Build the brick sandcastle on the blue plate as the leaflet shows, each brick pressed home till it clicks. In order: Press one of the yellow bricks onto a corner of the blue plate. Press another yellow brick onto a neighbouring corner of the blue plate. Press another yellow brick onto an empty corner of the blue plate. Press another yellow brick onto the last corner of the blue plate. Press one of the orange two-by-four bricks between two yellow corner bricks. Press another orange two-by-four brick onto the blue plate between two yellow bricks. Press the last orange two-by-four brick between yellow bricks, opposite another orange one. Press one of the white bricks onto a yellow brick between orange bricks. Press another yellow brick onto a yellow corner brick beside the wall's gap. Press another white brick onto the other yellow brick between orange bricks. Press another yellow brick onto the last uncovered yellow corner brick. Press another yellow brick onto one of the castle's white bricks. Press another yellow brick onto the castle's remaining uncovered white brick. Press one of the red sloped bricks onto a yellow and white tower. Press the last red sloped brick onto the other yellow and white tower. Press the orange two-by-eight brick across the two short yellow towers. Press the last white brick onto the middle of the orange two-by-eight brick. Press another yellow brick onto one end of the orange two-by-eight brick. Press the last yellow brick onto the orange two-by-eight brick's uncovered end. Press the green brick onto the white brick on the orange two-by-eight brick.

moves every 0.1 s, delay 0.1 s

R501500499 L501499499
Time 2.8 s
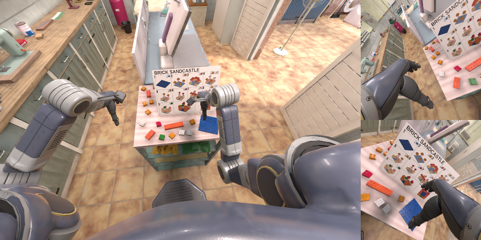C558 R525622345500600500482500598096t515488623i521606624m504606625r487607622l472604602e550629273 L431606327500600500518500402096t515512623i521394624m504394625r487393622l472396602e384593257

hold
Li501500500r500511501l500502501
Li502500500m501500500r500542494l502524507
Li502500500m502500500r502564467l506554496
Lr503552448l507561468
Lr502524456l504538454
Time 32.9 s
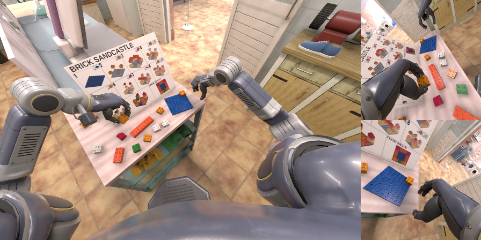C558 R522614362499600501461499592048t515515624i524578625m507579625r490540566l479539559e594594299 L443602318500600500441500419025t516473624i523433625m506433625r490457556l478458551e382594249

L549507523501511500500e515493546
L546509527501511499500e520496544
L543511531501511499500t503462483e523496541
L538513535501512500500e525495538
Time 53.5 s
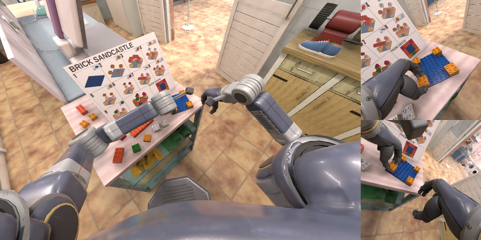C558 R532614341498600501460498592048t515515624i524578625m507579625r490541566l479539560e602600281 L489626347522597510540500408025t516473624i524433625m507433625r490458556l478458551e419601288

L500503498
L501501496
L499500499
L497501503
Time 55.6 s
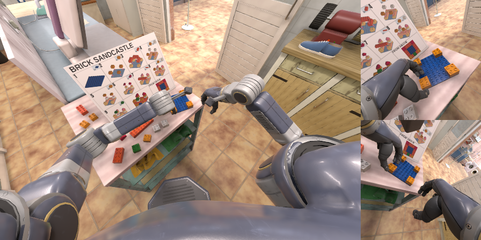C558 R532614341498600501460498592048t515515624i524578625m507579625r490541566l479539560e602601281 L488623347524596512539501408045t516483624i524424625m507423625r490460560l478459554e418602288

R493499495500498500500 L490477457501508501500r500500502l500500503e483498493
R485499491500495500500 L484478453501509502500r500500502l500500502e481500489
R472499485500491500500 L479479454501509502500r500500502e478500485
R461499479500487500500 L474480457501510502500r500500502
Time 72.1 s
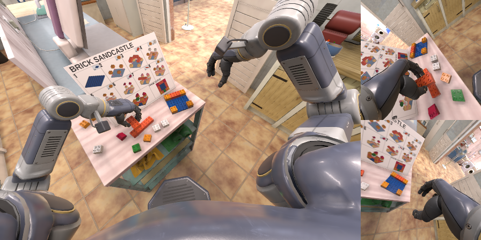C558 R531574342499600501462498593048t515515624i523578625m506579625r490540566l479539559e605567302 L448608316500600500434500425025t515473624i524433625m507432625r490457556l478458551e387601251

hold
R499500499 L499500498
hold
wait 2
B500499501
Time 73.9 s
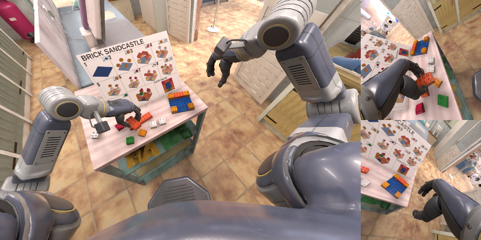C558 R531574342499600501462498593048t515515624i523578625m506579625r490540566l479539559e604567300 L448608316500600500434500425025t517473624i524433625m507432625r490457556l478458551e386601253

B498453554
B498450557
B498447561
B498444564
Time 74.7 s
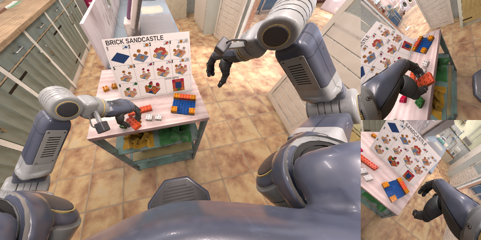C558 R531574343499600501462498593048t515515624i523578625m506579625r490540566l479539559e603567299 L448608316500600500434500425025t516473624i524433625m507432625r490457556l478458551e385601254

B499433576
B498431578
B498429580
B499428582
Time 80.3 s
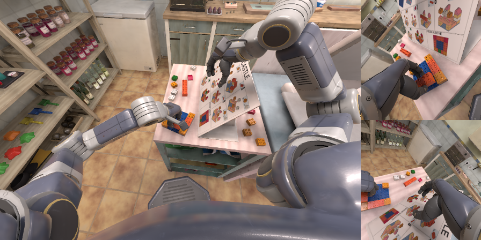C558 R531574342499600501462498593048t515515624i523578625m506579625r490540566l479539559e604567302 L491619322500600500456499410025t516473624i524433625m507432625r490457556l478458551e409600284

hold
hold
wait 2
L499500499
L498500499
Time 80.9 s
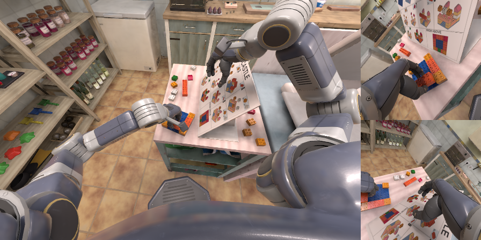C558 R531574342499600501462498593048t515515624i523578625m506579625r490540566l479539559e604567302 L491620322500600500456500410025t516473624i524433625m507432625r490457556l478458551e409601283

hold
hold
hold
L501504498
L501508497t504462483
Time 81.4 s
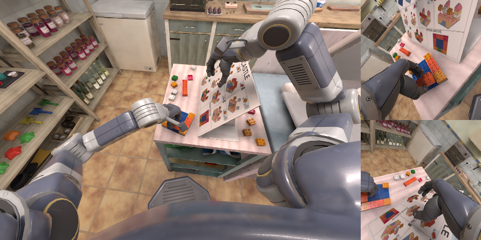C558 R531574342499600501462498593048t515515624i523578625m506579625r490540566l479539559e604567302 L491620322500600500456500410025t516473624i524433625m507432625r490457556l478458551e409602282

L500506498
L498502500
L497501500
L497501500500499500500
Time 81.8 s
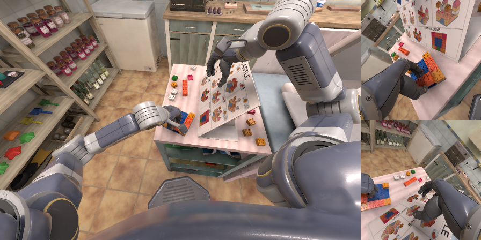C558 R531574342499600501462498593048t515515624i523578625m506579625r490540566l479539559e604567302 L491623322500600500456500410025t516473624i524433625m507432625r490457556l478458551e409603281

L497501500500498500500
L498501500500498500500
L499500499501501500500
L500500499501504500500
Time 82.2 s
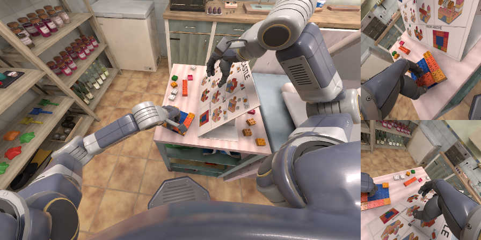C558 R531574342499600501462498593048t515515624i523578625m506579625r490540566l479539559e604567302 L490624322500600500458500409025t516473624i524433625m507432625r490457556l478458551e409603280

L501502498500502500500
L502503498500499500500
L502502498
L501500499500499500500
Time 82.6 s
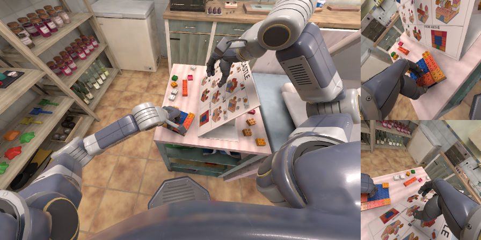C558 R531574342499600501462498593048t515515624i523578625m506579625r490540566l479539559e605567302 L491624322500600500455500410025t516473624i524433625m507432625r490457556l478458551e409604280

hold
hold
L498502498
L498504497e497500497
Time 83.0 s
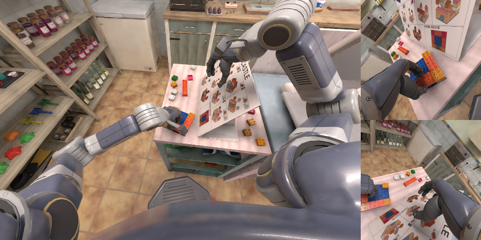C558 R531574342499600501462498593048t515515624i523578625m506579625r490540566l479539559e604567302 L491625322500600500456500410025t516473624i524433625m507432625r490457556l478458551e409604280

L500505499e498500498
L501505500e499501498
L499503498e499502498
L498502496500499500500e498502497
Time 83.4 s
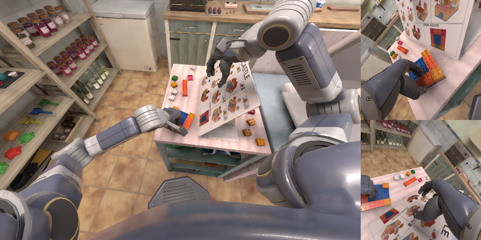C558 R531574342499600501462498593048t515515624i523578625m506579625r490540566l479539559e605567302 L491627322500600500456500410025t516473624i524433625m507432625r490457556l478458551e408604279

L499501499
L501502502
L501506502
L500510500
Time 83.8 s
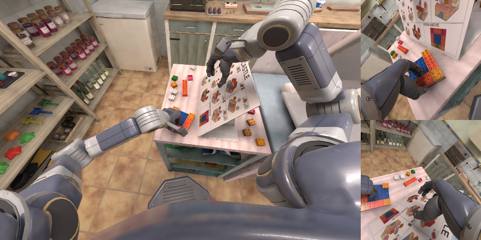C558 R531574342499600501462498593048t515515624i523578625m506579625r490540566l479539559e605567302 L491627322500600501457501410025t516473624i524433625m507432625r490457556l478458551e408605279

L499514498
L499518498
L499516498
hold
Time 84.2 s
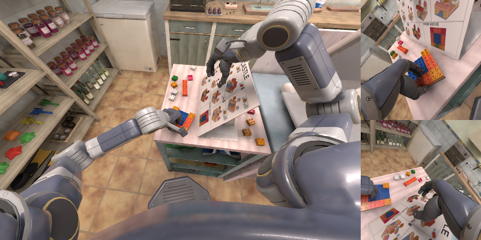C557 R531574343499600501462498593048t515515624i523578625m506579625r490540566l479539559e604567302 L491628323501600502457502410025t515473624i524433625m507433624r490457556l478458551e408606278

hold
R506496503500502500500 L499517498
R514490508500505500500 L499518498
R525484516500508500500 L499518498
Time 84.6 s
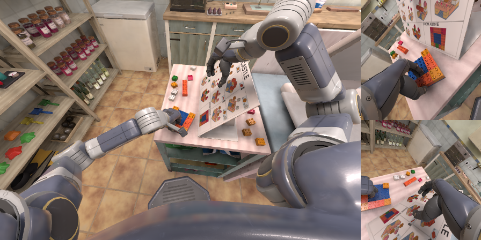C557 R532574343499600501463498593048t515515624i523578625m506579625r490540566l479539559e605567302 L491629323501600502457502410025t515473624i524433625m507433624r490457556l478458551e408606278

R534480525500511500500e510482490 L499517498t503470489i497516495m499514495
R538479532500513500500e510478490 L499509498499500501500t501489498i499506499m499505499
R538480536500514500500e504480496 L500500499t500501500i500499500m500499500
R536482538500514499500e500485502 L500499499500500500500t500502500i501498500m500499500
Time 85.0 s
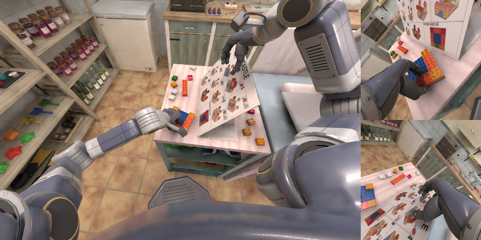C557 R545565353499600501478498598048t515515624i523578625m506579625r490540566l479539559e608560299 L491628323501600502457502410026t515473624i524432625m507432624r490457556l478458551e408606278

R535484538500513499500e497486504 Lt500503500i500497500m501497500
R535486538500512499500e495486506 L499499498t500503500i500496500m500496500
R534489539501512499500e493486508 L499497498t500508500i500493500m500491500r500501504l501502503
R534493542501511500500e491488510 L499493499t500507500i500495500m499494500l500501503
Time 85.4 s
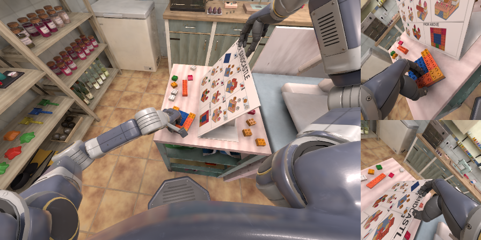C558 R561559370499600500497500600048t515515624i523578625m506579625r490540566l479539559e607554299 L491628322501600502457502410033t515477624i524429625m507429625r490457556l478458551e408606277

R534497543501510500500e489489512 L499488499t500504500m499498500r500502507l500501504
R533502543501509499500 L495479498m500501501r500501504l500501502
R532507543501508499500 L489471497t500502501i499497500m500498501r500500502l501503504
R531514541501507499500 L478474495r500500502l501502503e486489499
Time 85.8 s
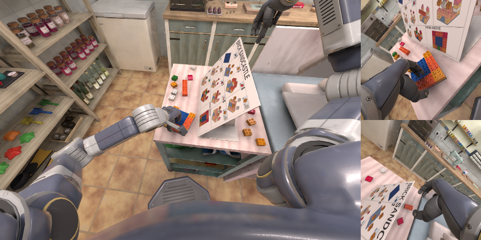C558 R576557389499600500513500599048t515515624i523578625m506579625r490540566l479539559e603549304 L490622322501600502457502410044t515483624i524424625m506424625r490460562l478460555e408603280

R530522538501505499500 L468483493r500500502l501501503e478493486
R526532531501503499500 L468490493i500499500r500500502
R522541524 L474494495r500500502
R517550514501499499500 L483497496l500499501
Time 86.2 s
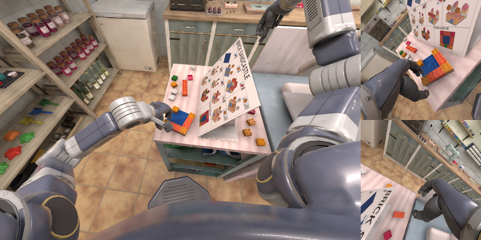C558 R590566405500600500521500598048t515515624i523578625m506579625r490540566l479539559e596550310 L479614320501600502457503410048t515485625i523422625m506421626r490459564l479462558e401601275

R513555505500497499500e505529497 L490498497
R508556497500495500500e510531490 L495499498
R503554491501493500500
R499553485501490500500
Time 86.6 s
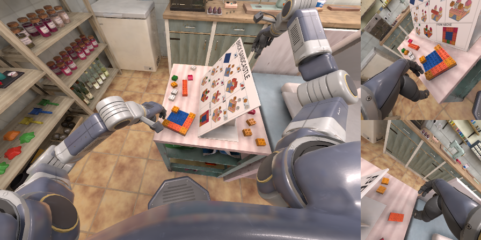C558 R596589409500600500517500599048t515515624i523578625m506579625r490540566l479539559e598561309 L474613319501600502457502410049t515485625i524421625m506421626r490459566l479461559e397601271

R497551482500488500500
R497543483500488500500
R497534485500489500500
R497523489500491500500e503512491
